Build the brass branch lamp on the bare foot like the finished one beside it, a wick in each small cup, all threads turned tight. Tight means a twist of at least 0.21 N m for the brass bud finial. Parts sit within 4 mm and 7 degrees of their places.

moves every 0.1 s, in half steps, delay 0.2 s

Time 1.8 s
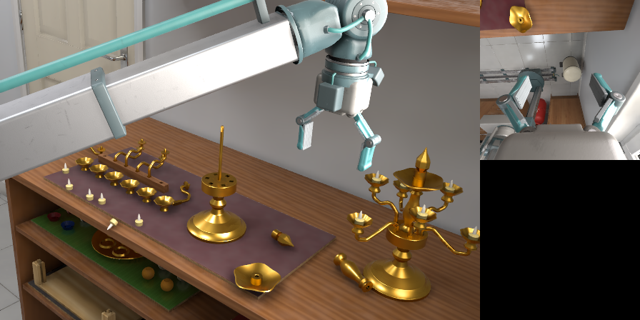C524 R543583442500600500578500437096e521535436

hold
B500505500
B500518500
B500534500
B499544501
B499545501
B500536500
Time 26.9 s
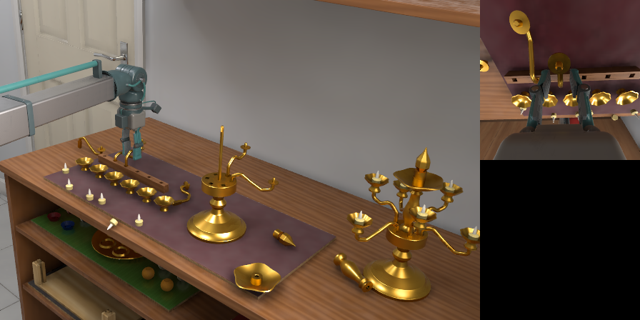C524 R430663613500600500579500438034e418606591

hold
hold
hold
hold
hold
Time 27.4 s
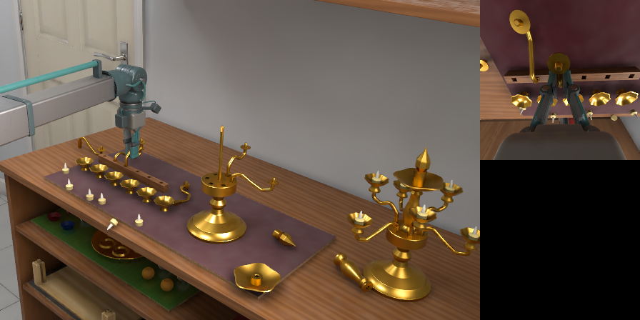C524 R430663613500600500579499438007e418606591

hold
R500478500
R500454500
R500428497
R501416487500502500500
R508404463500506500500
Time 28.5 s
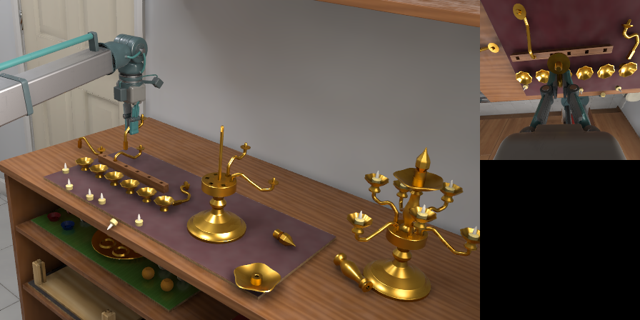C524 R433637600500600500570500428007e421581576

R556452371497584500500
R563458370497584500500
R571462375499584498500
R577464376499584498500
R584466383499584498500
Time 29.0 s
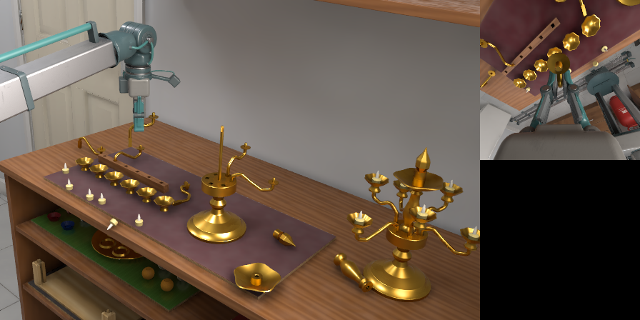C524 R445625571500600499513499401007e432572549

R590466388499584498500
R599466394499584498500
R607466401499584498500
R616466411499584498500
R620464421498582497500
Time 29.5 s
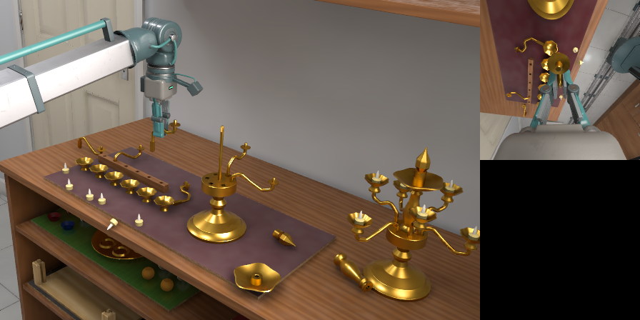C524 R467616543500600499444499417007e450565527

R628464435498578497500
R629464447499570498500
R615472466499550498500
R591482480499530498500
R551492493
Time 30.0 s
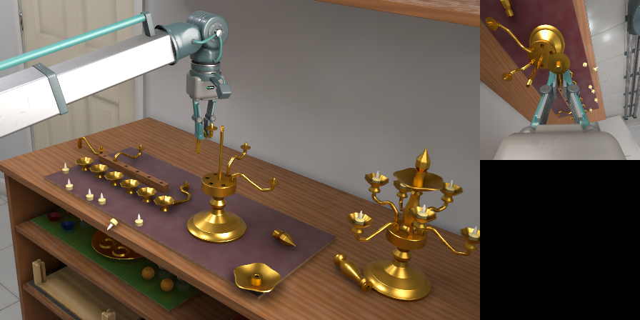C524 R493609529500600498410499457007e476558516

R522496497
hold
hold
hold
hold
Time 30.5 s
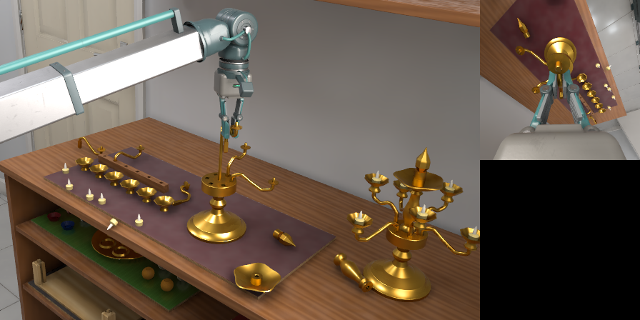C524 R502607527501600497406500465007e482557515

hold
R498500501
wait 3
R501530502
R503562500
R503590500
R500594500
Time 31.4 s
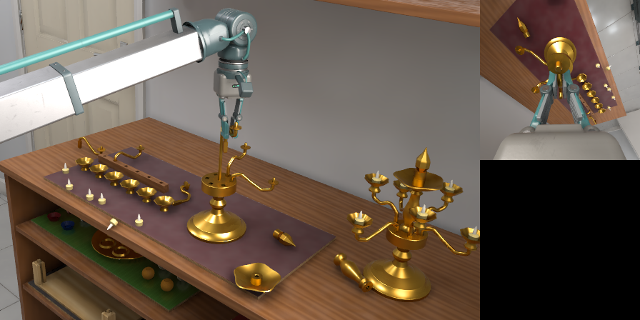C524 R502612528501600497406500465007e482561515

R499580498
R500560500
R500542500
R500534500
R500532500
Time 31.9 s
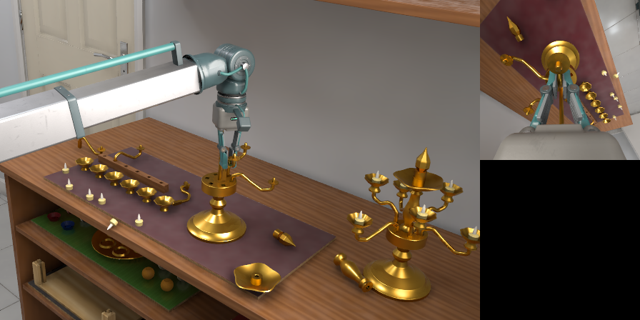C524 R502628528501600497406500465007e481576515

R500532500
R500520500
R500508500
hold
hold
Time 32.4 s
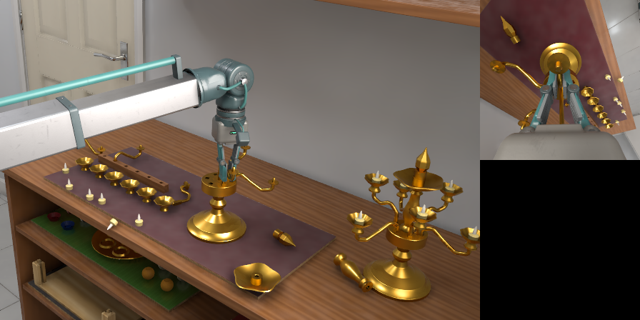C524 R502634528501600497406500465007e481581515

R500502500500500500521
hold
hold
hold
hold
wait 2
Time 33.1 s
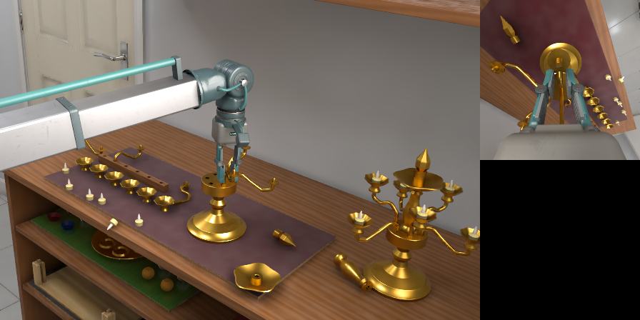C524 R502635528501600497406500465029e481581515

hold
R500466503
R497432510500500500506
R489396530
R479386554
R466400587500492500500
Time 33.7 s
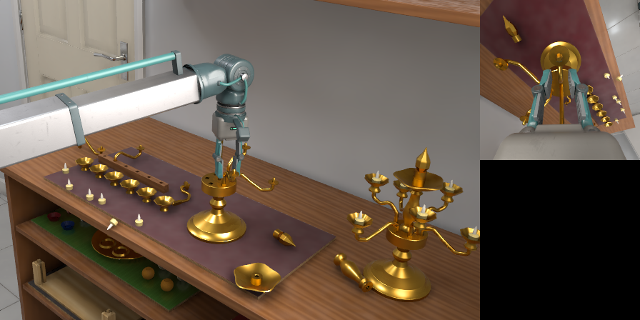C524 R502627529501600497406500465028e481572517

R453428614500480503500
R440462630500456503500
R431488636498436504500
R426512635499422506500
R421526631499416506500
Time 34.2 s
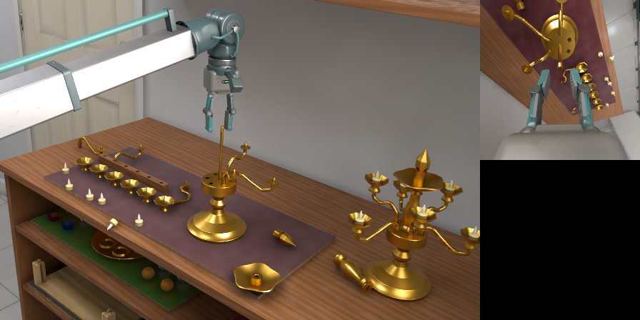C524 R492610551500600497414499450034e472559540

R417540626500414507500
R414548621500414507500
R409556615500416507500
R407560611500416507500
R402564605500416507500
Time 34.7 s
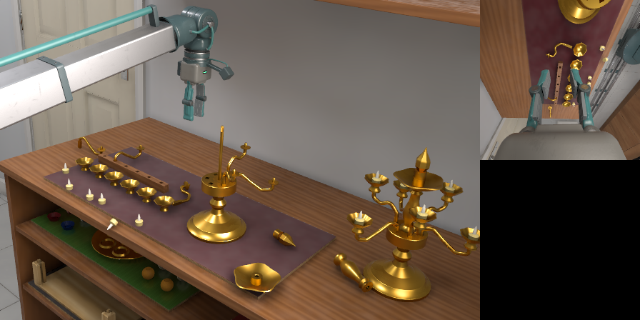C524 R474617580498600495463495407034e457566566

R401568599501414509500
R397572594501414509500
R394576586501414509500
R391578581501416509500
R388580573504418509500
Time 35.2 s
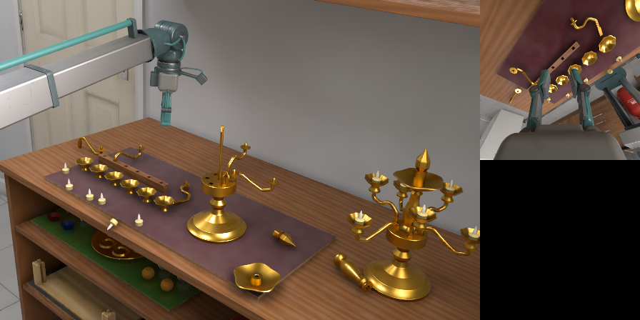C524 R449634605495600493535495406034e439581588

R387582565504426509500
R389584553503440508500
R405576539501462504500
R428562526501482502500
R460538513
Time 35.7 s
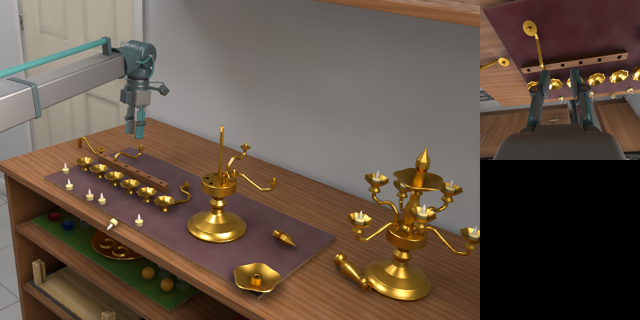C524 R425653619493599492577500436034e417597601

hold
hold
hold
hold
hold
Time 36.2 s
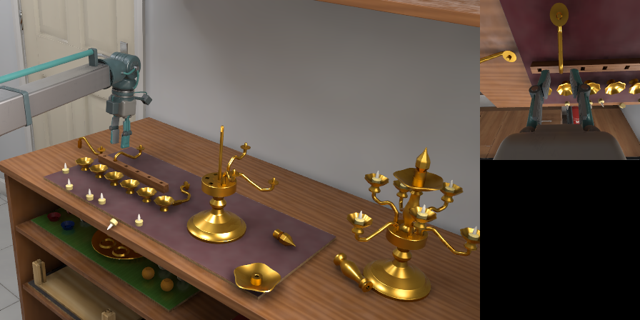C524 R420657620493599492578500438034e413602603

R502500499
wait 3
R499526498
R500550497
R499556498
R499540498
R499518498
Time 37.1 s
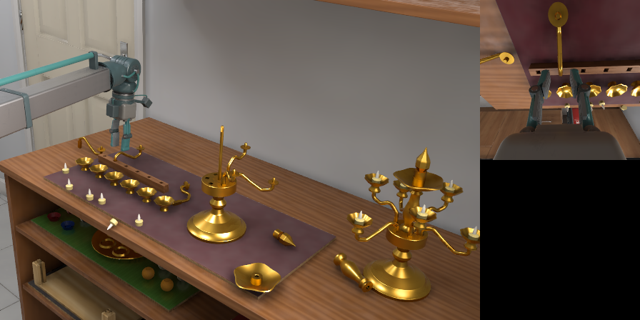C524 R420663620493599492578500438034e413608602

hold
hold
R500500500500500500466
R500500500
hold
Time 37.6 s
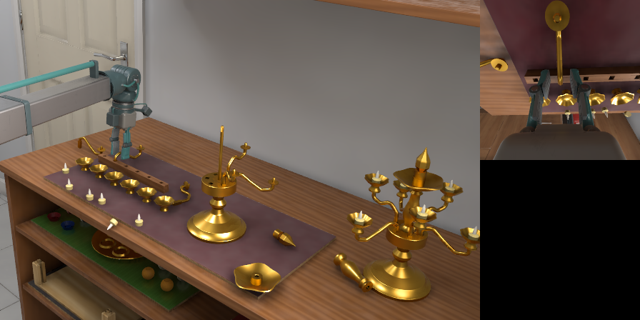C524 R420666620493599492578500438034e413610602

hold
hold
hold
hold
hold
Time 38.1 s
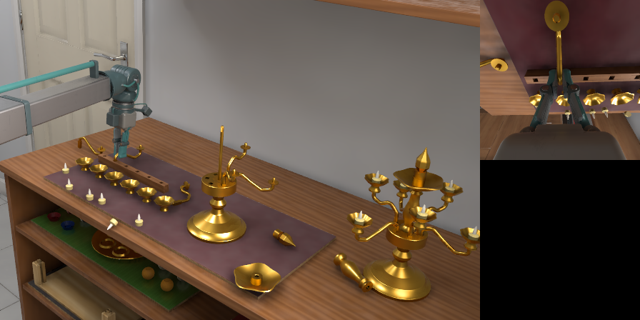C524 R420666620493599492578500438008e413610602

R500478500
R500452500
R504422495500502500500
R511406488500506500500
R529396465500528497500
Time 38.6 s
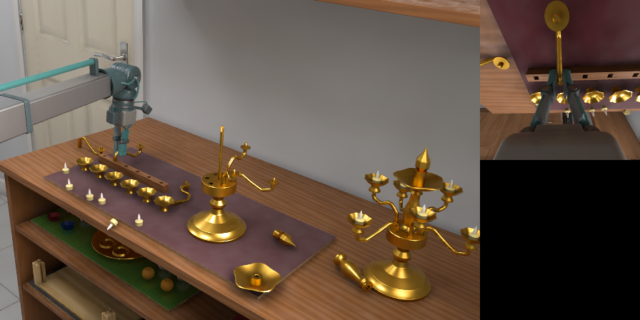C524 R420660620493599492578500438007e413604602

R548394440498556494500
R566404413499590491500
R579418396498614490500
R587436388499628488500
R591444385499632488500
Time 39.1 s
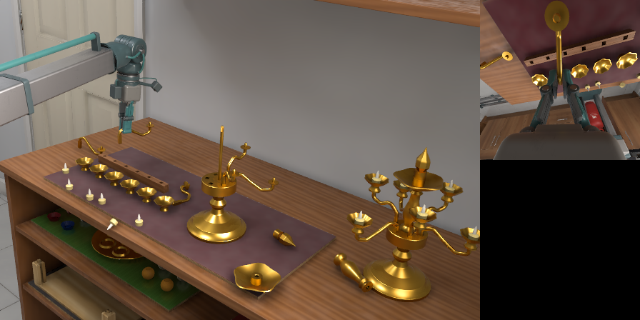C524 R429639608494600494548497412007e422584587

R591452383500632490500
R593456381501632492500
R594460380503632493500
R594462380503632493500
R594462380505632494500
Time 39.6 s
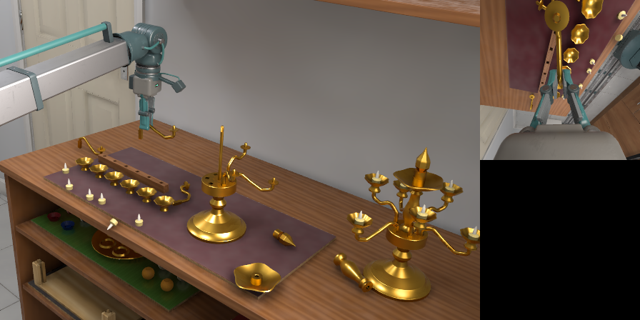C524 R449627582498600498450497413007e438574560

R593464379505634494500
R593464379505634497500
R593464379506632498500
R594464380507626500500
R593468381507616500500
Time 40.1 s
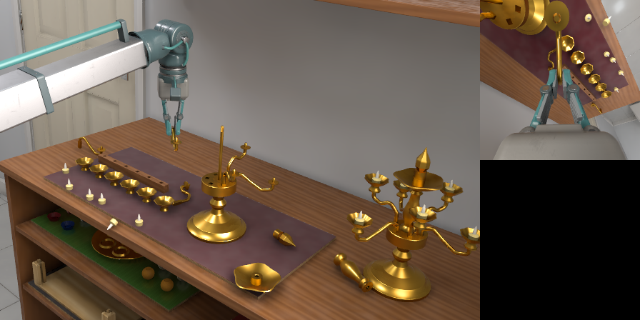C524 R471619554502600503400502499007e454567533

R580476398506584501500
R562486420504550499500
R536492453
hold
hold
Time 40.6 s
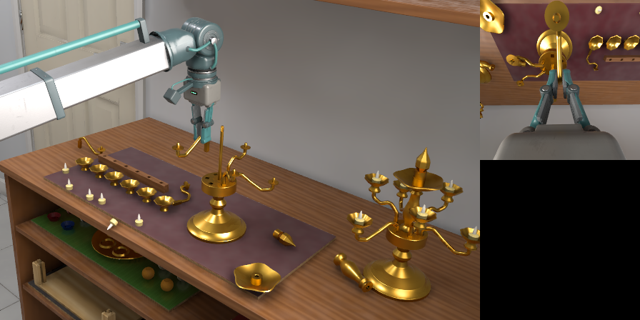C524 R489614531505600506423500563007e467563513

R500500500498500501500
hold
hold
R501528502
R503558500
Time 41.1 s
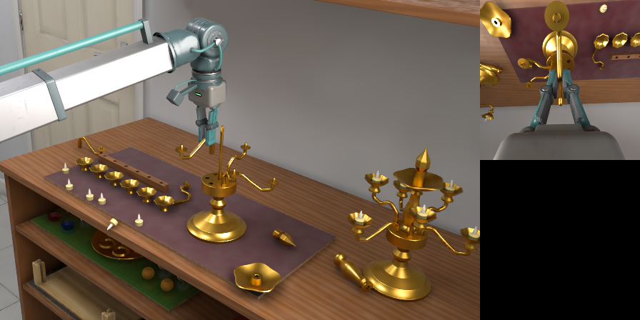C524 R489613530504600506423500564007e468563512

R503582500
R502586499
R500572500
R500554500
R500538500
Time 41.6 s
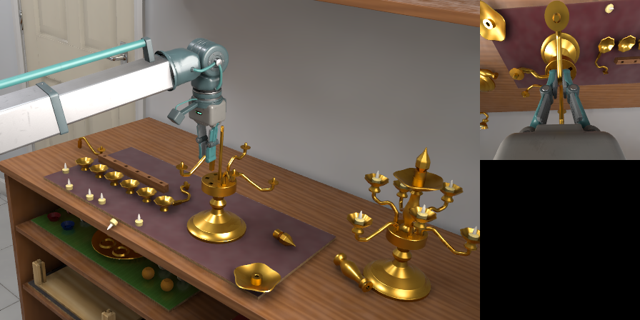C524 R490629530504600505423500564007e468577512

R500532500
R500530500
R500528500
R500518500
hold
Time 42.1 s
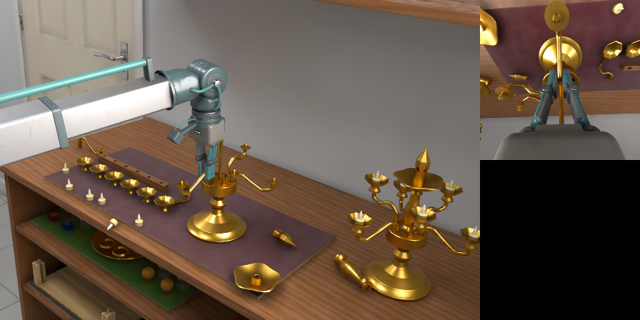C524 R490637530504600505423500564007e468584512

R500502500
hold
hold
R500502500500500500520
hold
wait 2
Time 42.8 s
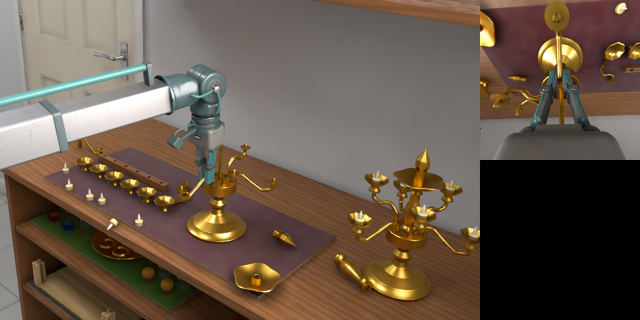C524 R490638530504600506423500564009e467585512

hold
hold
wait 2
R498468501500492500500
R495438503497478500496
R485410513494442502500
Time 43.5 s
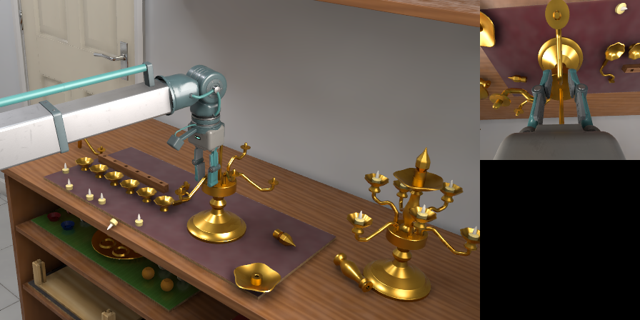C524 R490638530504600506423500563028e468584512

R471408525492406503500
R458432544491384504500
R446466559492378506500
R442506570493376507500
R447536574494374509500
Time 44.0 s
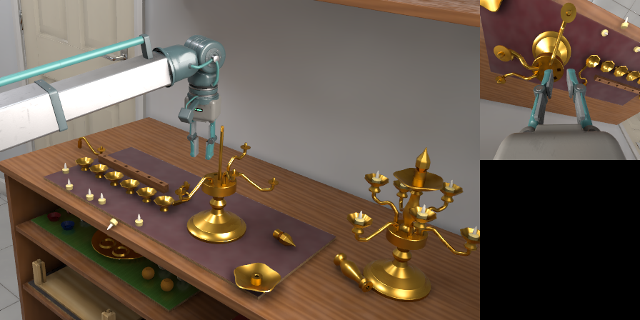C524 R483621537500600501400500500024e464569521

R453558572496372512500
R463570570498372514500
R473578566500372514500
R480584563503372515500
R487588558505372518500
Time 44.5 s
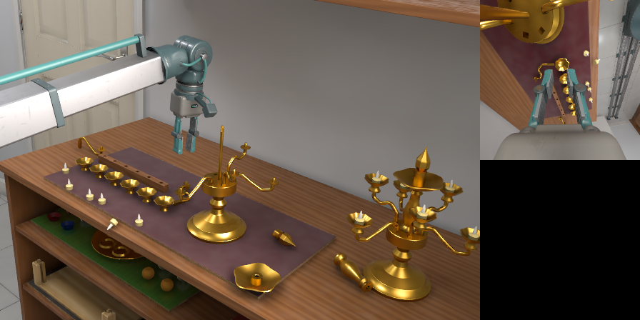C524 R473633553493600494445491417024e459580539

R493590556507372520500
R501592553508372521500
R508594550508378521500
R513588540507406517500
R513576530505440511500
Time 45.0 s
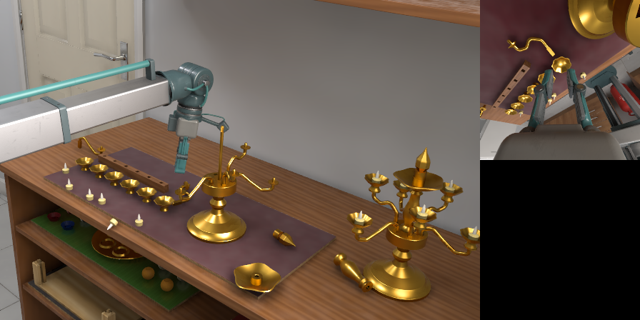C524 R471651565486598489532494405024e463599554

R509548516503470505500
hold
hold
hold
R501518502500498500500
